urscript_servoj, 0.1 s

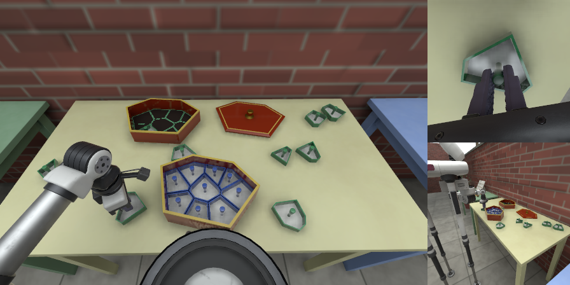R joints -115 84 90 134 94 94 42, 472 252 38, 0 0 -100, -88 -47 0, 14. Torso joints 615. Base. Head 0 50. Camera 247 0 582, 65 0 -76, 0 -100 0
servoj([-2.0051, 1.4723, 1.5748, 2.3464, 1.6401, 1.6338, 0.7394])
rq_move(223)
set_torso([0.615])
set_base([0.000, 0.000, 0.0000])
set_head([0.0008, 0.8694])

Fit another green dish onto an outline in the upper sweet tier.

servoj([-1.9929, 1.4867, 1.5377, 2.3429, 1.6044, 1.6498, 0.7230])
rq_move(255)
